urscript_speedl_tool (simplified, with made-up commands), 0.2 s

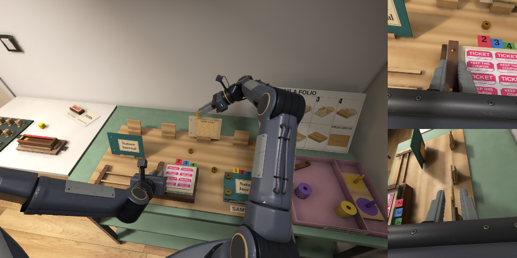R 34 540 647, -82 57 -4, 14 26 95, 24. L -138 618 371, 11 61 78, 99 0 -14, 18. Base. Camera 713, 0 71 70, 100 0 0

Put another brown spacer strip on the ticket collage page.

right: speedl(in_tool([0.000, -0.003, 0.033, 0.00, 0.00, 0.00]), a=5)
right: rq_move(200)
left: speedl(in_tool([-0.016, -0.004, 0.016, 0.00, 0.00, 0.00]), a=5)
left: rq_move(218)
set_base([0.000, 0.000, 0.00])
